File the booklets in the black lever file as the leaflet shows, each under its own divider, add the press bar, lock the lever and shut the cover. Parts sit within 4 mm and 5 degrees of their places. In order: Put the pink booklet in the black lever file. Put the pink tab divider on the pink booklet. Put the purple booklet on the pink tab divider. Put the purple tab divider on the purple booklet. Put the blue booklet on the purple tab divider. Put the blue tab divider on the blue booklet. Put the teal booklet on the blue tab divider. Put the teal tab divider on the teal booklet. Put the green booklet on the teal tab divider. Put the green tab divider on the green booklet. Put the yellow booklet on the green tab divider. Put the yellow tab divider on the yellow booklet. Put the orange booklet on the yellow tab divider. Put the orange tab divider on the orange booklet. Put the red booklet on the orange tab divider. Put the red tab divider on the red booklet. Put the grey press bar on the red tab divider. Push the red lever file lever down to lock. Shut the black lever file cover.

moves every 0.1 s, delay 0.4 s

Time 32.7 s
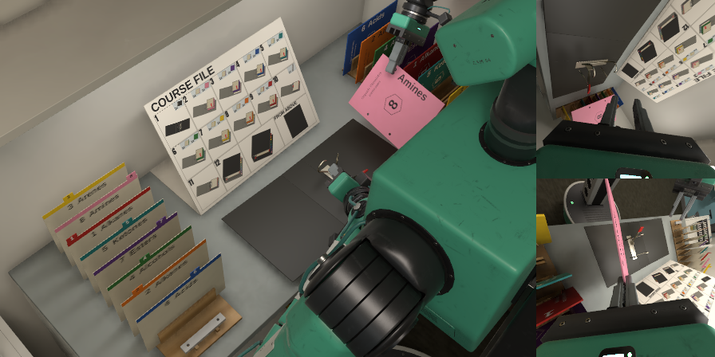C553 R574759527464574443437436457002e663677510 L536765456482553583428436526028e493764340

L496496510474503496500
L496495511473503496500
L497494511474503496500
L498495512474503497500e506475550
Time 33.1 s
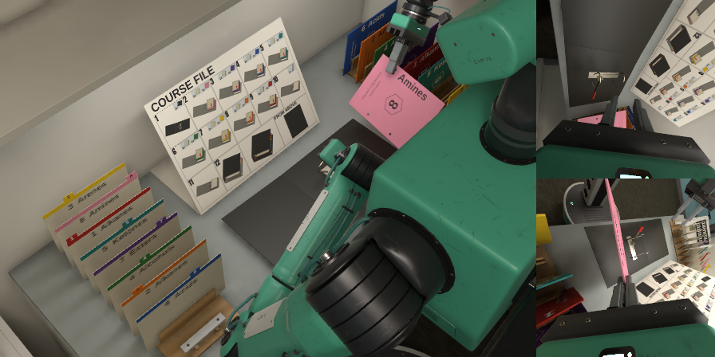C553 R574759527464574443437436457002e663677510 L535764462489581558427454551028e494761361

L501498513475503497540e497468550
L511509522479503497540e495463549
L522521530485502498540e500463546
L530529533492501499540e505465541
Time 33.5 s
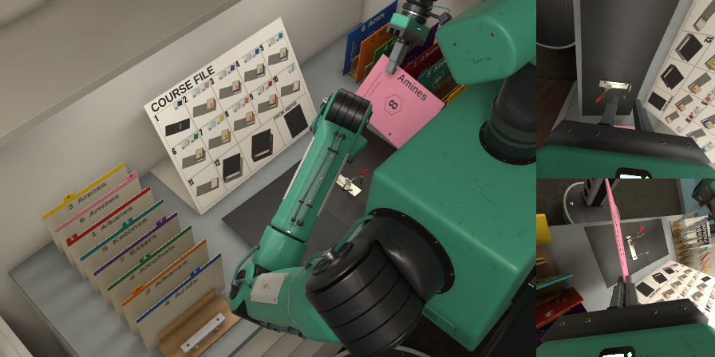C553 R574759527464574443437436457002e663677510 L533762467496597523428481567028e498753382

L532531531498500500536e509470533
L527527525e514479524
L519519517e513487516
L510510509e508493509
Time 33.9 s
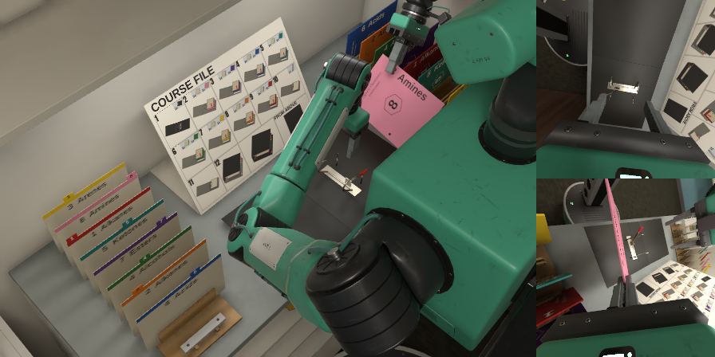C553 R574759527464574443437436457002e663677510 L540768477500600500430500571081e497741397

hold
hold
hold
hold
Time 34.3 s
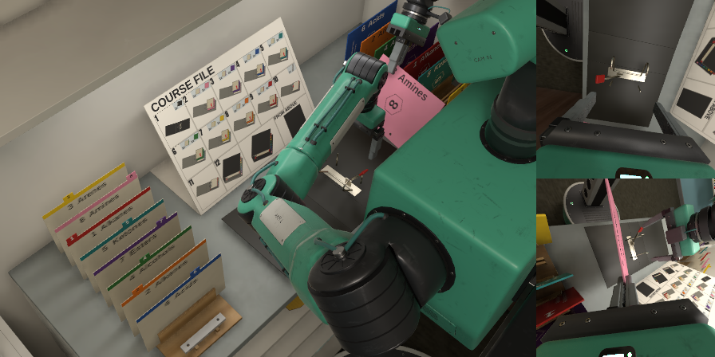C553 R574759527464574443437436457002e663677510 L550778487499600499430500571106e502731409

hold
R501498498 L501499498
L501499498
R501498498
hold
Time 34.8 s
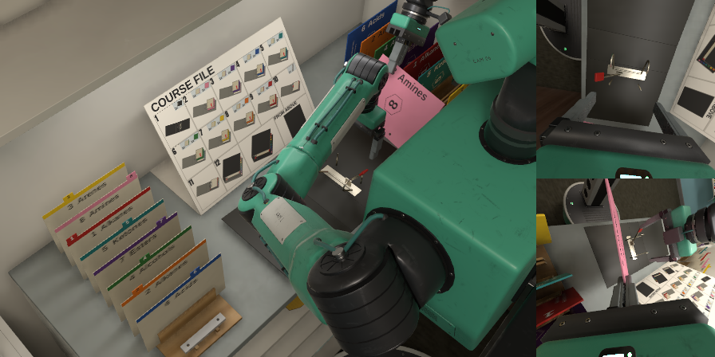C553 R574759527464574443437436457002e663677510 L550778488500600500430500571106e502731408

hold
R500499498
L501507498e499497502
L501522498e498496502
L499533498e501501499
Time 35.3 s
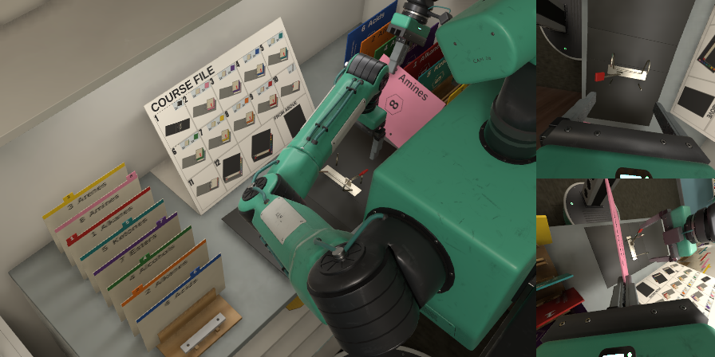C553 R574759527464574443437436457002e663677510 L550778488500600500430500571106e502731408

L499536498e505504498
L500535498e505502500
L501531498e503497503
L500522498501501499473e502496504
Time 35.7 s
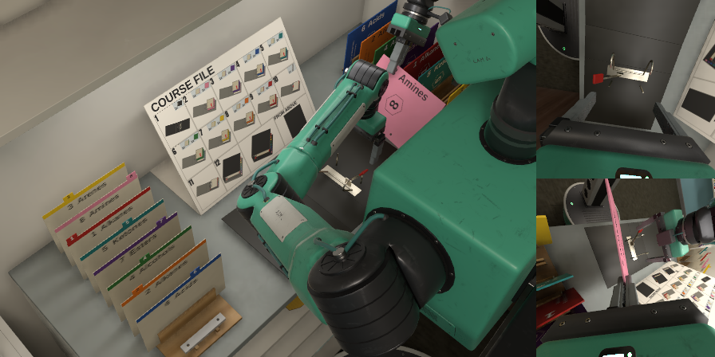C553 R574759527464574443437436457002e663677510 L550785487500600500430500571106e501731409

Le502497503
L499501499500500500500
hold
hold
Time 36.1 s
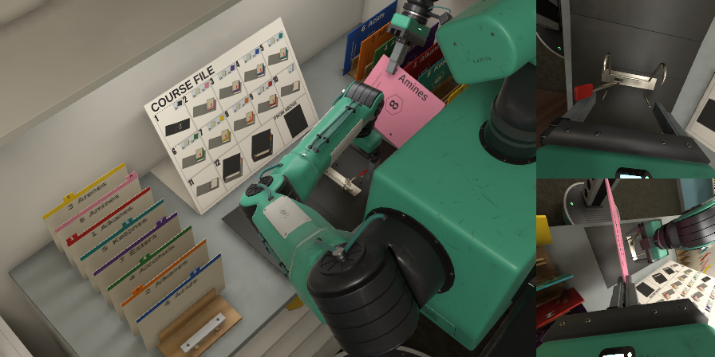C553 R574759527464574443437436457002e663677510 L550799487500600500430500571104e503732409

hold
hold
hold
L497499495
L492499490
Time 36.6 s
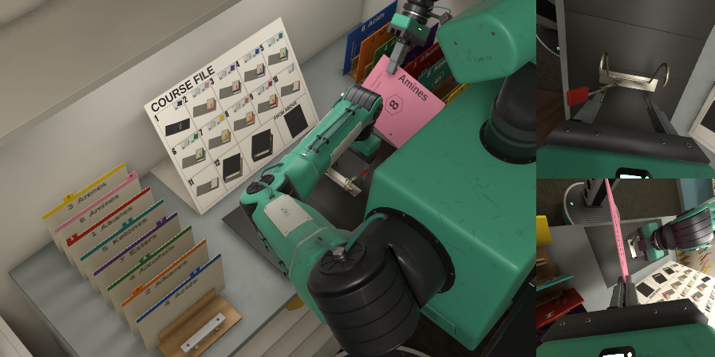C553 R574759527464574443437436457002e663677510 L550801487500600500430500572083e503731409

L487499485
L485499484
L488499487
L495499493
L500499497500500500517
